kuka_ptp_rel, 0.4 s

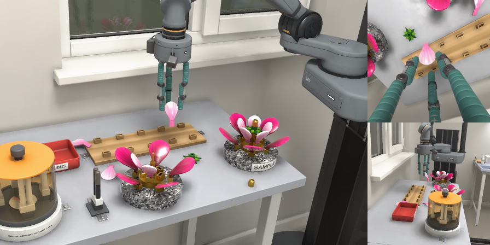R joints 46 -58 44 75 -20 73 55, 601 -17 155, -2 0 -100, 90 44 -1, 45. Torso joints 820. Base. Camera 950 1155 746, -28 -84 -47, -96 28 7

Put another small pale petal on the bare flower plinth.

PTP_REL {A1 -5.40, A2 1.22, A3 2.11, A4 -8.30, A5 -3.21, A6 8.59, A7 16.62}
GRIP(33.6)
SET_torso({t1 1.6})
